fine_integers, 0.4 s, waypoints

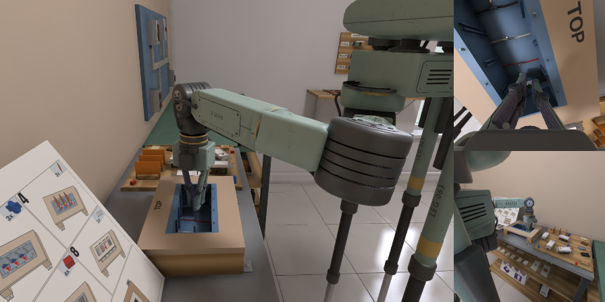R 626 -48 39, 0 0 -100, 85 -53 0, 8. Base. Camera 700 553 405, -23 -90 -37, -97 23 2
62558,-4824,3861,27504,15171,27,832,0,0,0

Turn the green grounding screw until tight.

62857,-5379,3861,31446,-13,50,837,0,8,0
